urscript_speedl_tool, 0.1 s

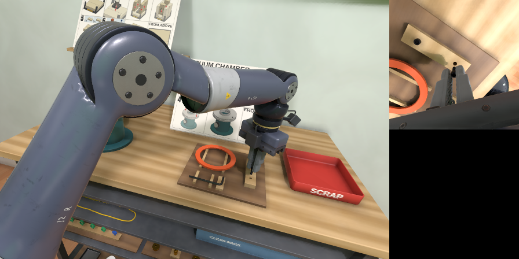R 192 336 433, -1 100 -2, 58 -1 -82, 9. Base. Camera 405, 4 48 88, 100 -8 0

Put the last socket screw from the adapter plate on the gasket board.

speedl(in_tool([0.007, 0.013, 0.045, 0.06, 0.06, 0.00]), a=5)
rq_move(255)
set_base([0.000, 0.000, 0.00])
